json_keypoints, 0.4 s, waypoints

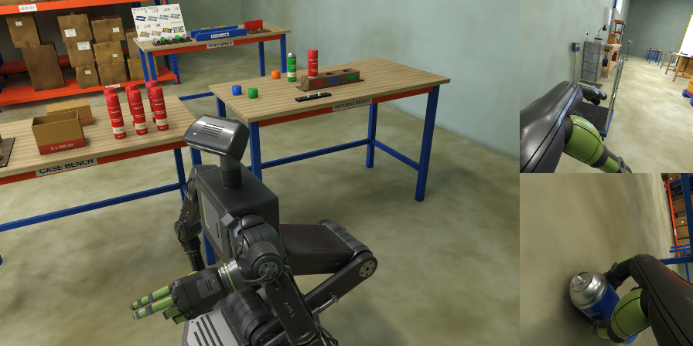R 63 -454 32, -40 -22 -89, 49 -87 0, 45, tips 14 13 124, 25 72 126, 6 74 124, -10 41 58, -22 41 52. L 335 395 872, 60 -56 -57, -80 -49 -36, 96, tips 15 12 123, 23 -106 124, 6 -106 125, -10 -40 66, -21 -39 59. Base. Camera 396 1064 1472, -36 -81 -46, -90 43 -6
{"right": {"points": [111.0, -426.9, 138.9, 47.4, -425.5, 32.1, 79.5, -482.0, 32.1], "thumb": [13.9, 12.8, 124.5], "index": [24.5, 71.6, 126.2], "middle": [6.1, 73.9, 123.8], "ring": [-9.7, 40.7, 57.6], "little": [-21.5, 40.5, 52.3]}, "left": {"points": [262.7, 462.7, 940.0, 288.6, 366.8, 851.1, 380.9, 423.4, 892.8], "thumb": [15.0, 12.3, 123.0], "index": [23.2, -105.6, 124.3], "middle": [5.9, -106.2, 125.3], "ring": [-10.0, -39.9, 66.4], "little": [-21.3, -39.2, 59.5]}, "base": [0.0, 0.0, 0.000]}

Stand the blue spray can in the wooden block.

{"right": {"points": [111.4, -426.7, 174.9, 51.5, -431.9, 68.0, 76.2, -475.5, 68.1], "thumb": [18.9, 45.7, 116.5], "index": [20.8, 46.0, 118.5], "middle": [6.3, 66.3, 121.8], "ring": [-9.8, 41.0, 56.8], "little": [-21.2, 40.7, 52.0]}, "left": {"points": [263.1, 463.4, 975.2, 288.8, 367.4, 886.3, 381.3, 424.0, 927.8], "thumb": [15.0, 12.0, 123.1], "index": [23.3, -105.6, 124.3], "middle": [6.0, -106.2, 125.3], "little": [-21.0, -39.3, 59.4]}, "base": [-0.1, -0.1, 0.000]}
